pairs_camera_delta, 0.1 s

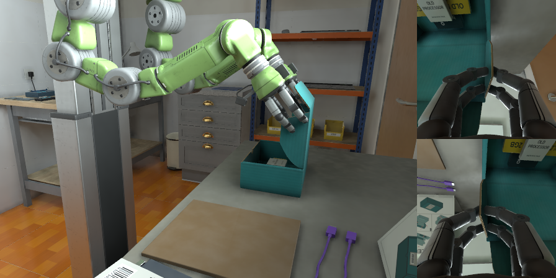R 211 -38 707, 60 80 3, 28 -25 93, 0, tips 18 -11 144, 18 2 140, -18 7 142, -18 -7 142. L 292 -93 905, 56 83 -6, 44 -24 87, 0, tips 18 11 144, 18 -3 140, -18 -8 142, -18 6 142. Base. Camera 1189, 1 -96 -27

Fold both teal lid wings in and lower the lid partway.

R: position x=-1 y=-2 z=+4 rotation rx=+0.1 ry=+6.8 rz=+1.7 thumb thumb_x=+0 thumb_y=+11 thumb_z=-6 index index_x=+0 index_y=-15 index_z=-9 middle middle_x=+0 middle_y=-14 middle_z=-6 ring ring_x=+0 ring_y=+22 ring_z=-14 | L: position x=-4 y=+0 z=-3 rotation rx=-0.1 ry=-6.9 rz=-2.1 grip=+1 thumb thumb_x=+0 thumb_y=-11 thumb_z=-6 index index_x=+0 index_y=+15 index_z=-9 middle middle_x=+0 middle_y=+17 middle_z=-8 ring ring_x=+0 ring_y=-21 ring_z=-13 | base forward=+0 left=+0 turn_left=+0.0
